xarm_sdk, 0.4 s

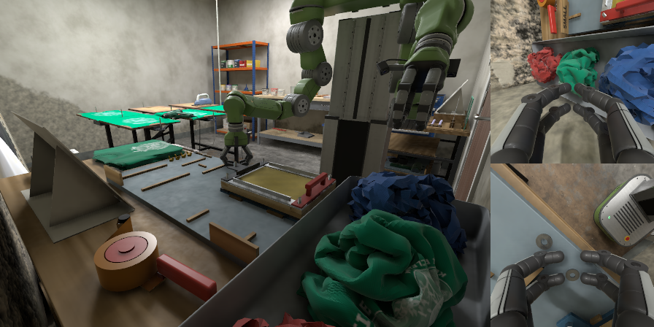R 397 -299 15, 0 0 -100, -71 70 0, 21, tips 18 -18 130, 18 19 130, -18 19 130, -18 -19 130. L 533 274 281, 64 0 -77, -77 0 -64, 3, tips 18 10 147, 18 -9 147, -18 -9 147, -18 9 147. Base. Camera 1073 334 356, -71 -62 -33, -65 76 -1
right.set_servo_cartesian([396.6, -299.5, 15.1, 179.8, 0.1, -134.8])
right.set_gripper_position(139)
right.move_thumb(18.4, -17.8, 130.2)
right.move_index(18.4, 18.7, 130.3)
right.move_middle(-18.4, 19.2, 130.3)
right.move_ring(-18.4, -19.2, 130.2)
left.set_servo_cartesian([533.1, 273.8, 280.7, -140.0, -0.1, -89.9])
left.set_gripper_position(22)
left.move_thumb(18.4, 9.9, 146.8)
left.move_index(18.4, -9.4, 146.5)
left.move_middle(-18.4, -9.5, 146.5)
left.move_ring(-18.4, 9.2, 146.9)
base.move(0.0, 0.0, 0.0)

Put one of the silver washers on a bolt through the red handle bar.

right.set_servo_cartesian([396.2, -299.5, 14.2, 179.7, 0.0, -134.8])
right.set_gripper_position(37)
right.move_thumb(18.4, -12.0, 127.4)
right.move_index(18.4, 8.7, 126.6)
right.move_middle(-18.4, 9.5, 126.6)
right.move_ring(-18.4, -9.1, 126.2)
left.set_servo_cartesian([533.0, 273.8, 280.8, -140.0, -0.1, -89.9])
left.move_thumb(18.4, 10.0, 146.1)
left.move_index(18.4, -9.5, 146.2)
left.move_middle(-18.4, -9.4, 146.5)
left.move_ring(-18.4, 10.0, 146.6)
